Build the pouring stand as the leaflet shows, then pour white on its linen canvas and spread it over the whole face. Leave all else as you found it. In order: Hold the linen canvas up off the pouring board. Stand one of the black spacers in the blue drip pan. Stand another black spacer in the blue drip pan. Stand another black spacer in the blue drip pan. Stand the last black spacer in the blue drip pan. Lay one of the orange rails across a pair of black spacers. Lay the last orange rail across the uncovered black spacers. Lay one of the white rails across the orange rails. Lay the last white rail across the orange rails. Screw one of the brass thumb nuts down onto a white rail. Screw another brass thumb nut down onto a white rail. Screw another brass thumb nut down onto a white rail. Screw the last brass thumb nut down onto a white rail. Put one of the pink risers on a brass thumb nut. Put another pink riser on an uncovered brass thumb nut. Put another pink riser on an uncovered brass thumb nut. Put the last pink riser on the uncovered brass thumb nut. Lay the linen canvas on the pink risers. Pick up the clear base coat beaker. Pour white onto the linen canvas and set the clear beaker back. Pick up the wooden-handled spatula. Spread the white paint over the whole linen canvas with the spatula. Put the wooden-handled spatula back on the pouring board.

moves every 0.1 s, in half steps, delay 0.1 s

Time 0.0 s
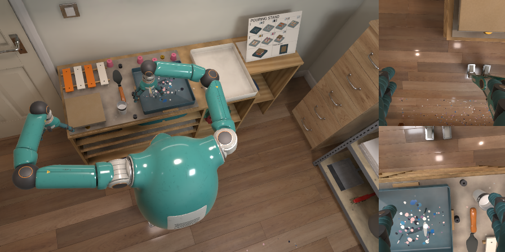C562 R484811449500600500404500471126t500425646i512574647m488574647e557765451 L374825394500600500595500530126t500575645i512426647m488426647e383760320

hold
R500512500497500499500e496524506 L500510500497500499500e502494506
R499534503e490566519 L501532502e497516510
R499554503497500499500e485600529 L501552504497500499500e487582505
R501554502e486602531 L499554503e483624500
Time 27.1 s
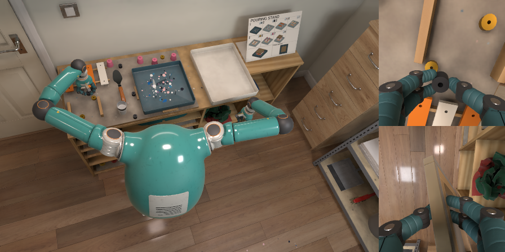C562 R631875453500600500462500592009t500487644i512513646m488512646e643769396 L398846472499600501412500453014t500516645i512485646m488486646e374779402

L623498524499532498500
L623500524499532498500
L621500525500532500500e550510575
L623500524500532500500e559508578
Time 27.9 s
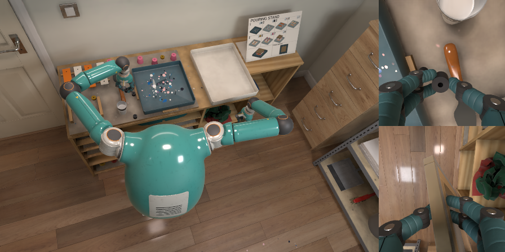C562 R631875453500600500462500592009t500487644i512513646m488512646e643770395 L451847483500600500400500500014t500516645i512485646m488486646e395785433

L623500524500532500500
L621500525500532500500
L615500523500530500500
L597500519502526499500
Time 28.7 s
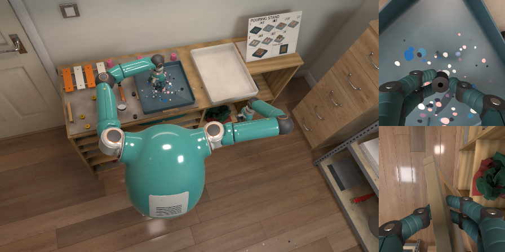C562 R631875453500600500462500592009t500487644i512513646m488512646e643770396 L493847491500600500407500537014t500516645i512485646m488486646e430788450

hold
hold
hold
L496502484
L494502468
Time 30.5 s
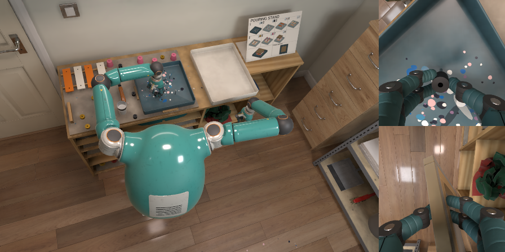C562 R631875453500600500462500592009t500487644i512513646m488512646e643770396 L492852483500600500408500538014t500516645i512485646m488486646e425790449

L500540500
L500532500
L500522500
L500512500
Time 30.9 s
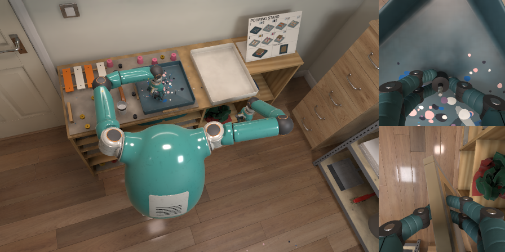C562 R631875453500600500462500592009t500487644i512513646m488512646e643770396 L492860483500600500408500538014t500516645i512485646m488486646e425795449

hold
hold
hold
Lt500493497i500506498m500505498
Lt500499500i500501500m500501500
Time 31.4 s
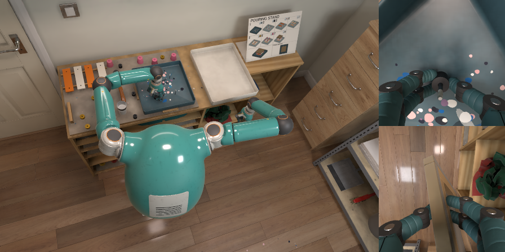C562 R631875453500600500462500592009t500487644i512513646m488512646e643770396 L492861483500600500408500538014t500516645i512485646m488486646e425795449

Lt500501500i500499500m500499500
Lt500502500i500497500m500497500
Lt500503500i500496500m500496500
Lt500503500i500496500m500496500
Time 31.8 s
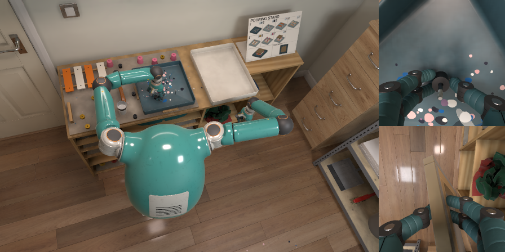C562 R631875453500600500462500592009t500487644i512513646m488512646e643770396 L492861483500600500408500538019t500519645i512482647m488483646e425795449

Lm500496500
Lt500502500i500498500
Lm500498500
Li500499500
L500490500t500501500
L500470500
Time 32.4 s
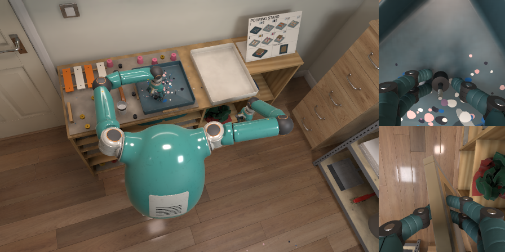C562 R631875453500600500462500592009t500487644i512513646m488512646e643770396 L492861483500600500408500538026t500522645i512479647m488479646e425795449

L492446490500508500500
L478428470500518500500e466452489
L456434446500528500500
L439464423500540500500
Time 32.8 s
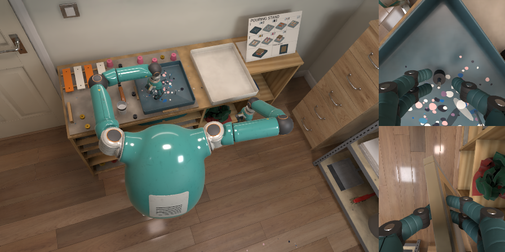C562 R631875453500600500462500592009t500487644i512513646m488512646e643770396 L489848479500600501411500546027t500523645i512478647m488479646e422789448

L427492410498548501500
L424500407498550501500
L424500407498548501500
L429500409497546499500
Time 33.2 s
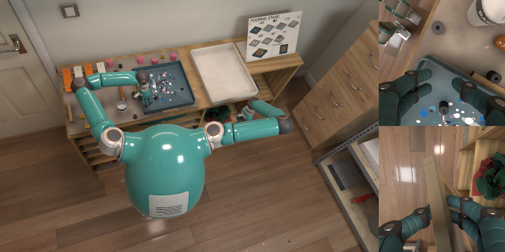C562 R631875453500600500462500592009t500487644i512513646m488512646e643770396 L473846460500600501433499574027t500523645i512478647m488479646e404785439

L445512429497538499500
L468528461498524501500
L488528485498512501500
hold
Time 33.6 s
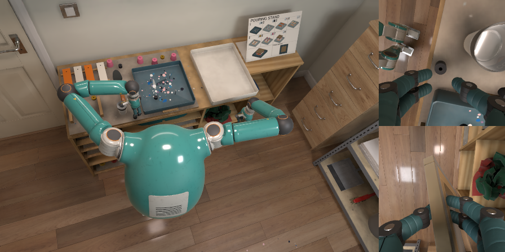C562 R631875452500600500462500592009t500487644i512513646m488512646e643770396 L463849447500600500452500588027t500523645i512478647m488479646e391786428

L500504500
hold
hold
L500514500
L500532500
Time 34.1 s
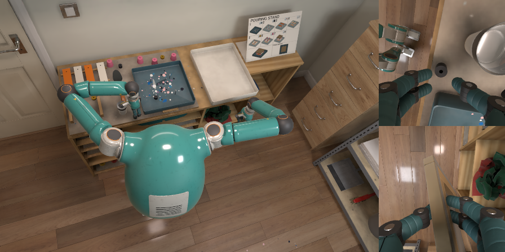C562 R631875453500600500462500592009t500487644i512513646m488512646e643770396 L463850447500600500453500588027t500523645i512478647m488479646e391787428

L500544500
L500546500
L500538500
L500526500e503508503
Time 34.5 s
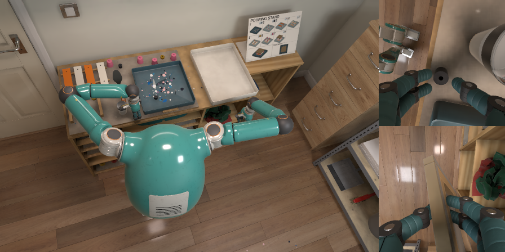C562 R631875453500600500462500592009t500487644i512513646m488512646e643770396 L463858447500600500452500588027t500523645i512478647m488479646e391792429

L501512502
L498504501
hold
L500500500
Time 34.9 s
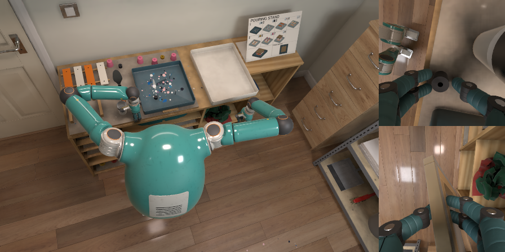C562 R631875453500600500462500592009t500487644i512513646m488512646e643770395 L463862447500600500452500588027t500523645i512478647m488479646e391793429

Lt500496500i500504500m500504500
Lt500495500i500505500m500505500
Li500505500
Lt500495500i500505500m500505500
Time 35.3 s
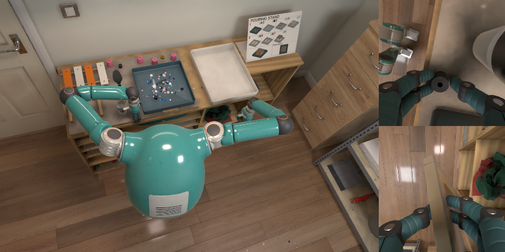C562 R631875453500600500462500592009t500487644i512513646m488512646e643770395 L463862447500600500452500588020t500519645i512482647m488482646e391793429

Lt500495500i500505500m500505500
Lt500500501i500505500m500505500
Lt500497499i500503499m500502499
Lt500490496i500507497m500506497
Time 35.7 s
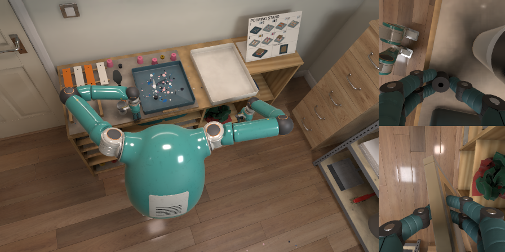C562 R631875453500600500462500592009t500487644i512513646m488512646e643770395 L463862447500600500452500588015t500518646i512485647m488485647e391793429

Lt500484493i500510496m500509496
Lt500483492i500511495m500511495
L500496500i500512495m500512496
L503478501i500513495
